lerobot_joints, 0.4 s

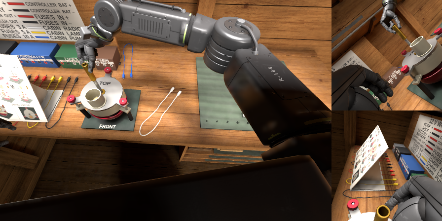R joints 87 2 -85 68 99 -51 21, 517 197 1100, -36 29 -89, 65 76 -1, 7, tips 14 24 105, 13 51 106, 5 37 56, -9 35 50, -18 34 45. L joints 89 122 -109 117 146 -33 -79, 341 441 1031, 37 -21 -91, -78 45 -42, 32, tips 13 -17 105, 20 -62 105, 5 -61 105, -8 -34 56, -18 -33 50. Torso joints 790. Base. Camera 119 -7 1444, 49 -8 -87, -15 -99 0
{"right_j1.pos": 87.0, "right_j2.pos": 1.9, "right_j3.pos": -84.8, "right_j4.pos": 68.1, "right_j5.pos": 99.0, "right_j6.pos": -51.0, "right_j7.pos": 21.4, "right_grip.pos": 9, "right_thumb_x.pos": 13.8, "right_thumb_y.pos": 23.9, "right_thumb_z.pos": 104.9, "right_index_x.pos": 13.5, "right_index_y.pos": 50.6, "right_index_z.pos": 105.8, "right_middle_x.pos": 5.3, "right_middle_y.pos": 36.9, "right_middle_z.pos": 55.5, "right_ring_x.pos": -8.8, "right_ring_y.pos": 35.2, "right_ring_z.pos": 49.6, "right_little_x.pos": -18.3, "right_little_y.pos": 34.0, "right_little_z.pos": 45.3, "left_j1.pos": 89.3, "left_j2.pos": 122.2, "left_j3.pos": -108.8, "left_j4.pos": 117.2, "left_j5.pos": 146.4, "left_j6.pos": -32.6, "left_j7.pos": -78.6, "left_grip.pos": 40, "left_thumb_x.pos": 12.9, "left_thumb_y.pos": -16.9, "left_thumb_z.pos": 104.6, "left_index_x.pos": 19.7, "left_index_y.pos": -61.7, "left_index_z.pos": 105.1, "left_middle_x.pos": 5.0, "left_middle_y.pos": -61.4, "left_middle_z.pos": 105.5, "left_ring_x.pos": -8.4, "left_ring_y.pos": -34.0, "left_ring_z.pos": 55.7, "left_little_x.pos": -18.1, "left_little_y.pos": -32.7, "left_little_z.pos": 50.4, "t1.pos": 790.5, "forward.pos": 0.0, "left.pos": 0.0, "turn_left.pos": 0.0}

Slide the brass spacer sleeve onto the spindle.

{"right_j1.pos": 82.2, "right_j2.pos": 1.4, "right_j3.pos": -86.6, "right_j4.pos": 66.9, "right_j5.pos": 96.4, "right_j6.pos": -48.0, "right_j7.pos": 19.5, "right_grip.pos": 0, "right_thumb_x.pos": 14.8, "right_thumb_y.pos": 30.9, "right_thumb_z.pos": 103.4, "right_index_x.pos": 14.5, "right_index_y.pos": 43.1, "right_index_z.pos": 103.6, "right_middle_x.pos": 5.3, "right_middle_y.pos": 36.9, "right_middle_z.pos": 55.4, "right_ring_x.pos": -8.9, "right_ring_y.pos": 35.4, "right_ring_z.pos": 49.4, "right_little_x.pos": -18.1, "right_little_y.pos": 34.0, "right_little_z.pos": 45.2, "left_j1.pos": 89.3, "left_j2.pos": 122.2, "left_j3.pos": -108.8, "left_j4.pos": 117.2, "left_j5.pos": 146.4, "left_j6.pos": -32.6, "left_j7.pos": -78.6, "left_grip.pos": 40, "left_thumb_x.pos": 13.0, "left_thumb_y.pos": -16.6, "left_thumb_z.pos": 104.5, "left_index_x.pos": 20.0, "left_index_y.pos": -62.4, "left_index_z.pos": 104.9, "left_middle_x.pos": 5.0, "left_middle_y.pos": -61.3, "left_middle_z.pos": 105.5, "left_ring_x.pos": -8.4, "left_ring_y.pos": -34.1, "left_ring_z.pos": 55.7, "left_little_x.pos": -17.9, "left_little_y.pos": -32.6, "left_little_z.pos": 50.5, "t1.pos": 790.5, "forward.pos": 0.0, "left.pos": 0.0, "turn_left.pos": 0.0}
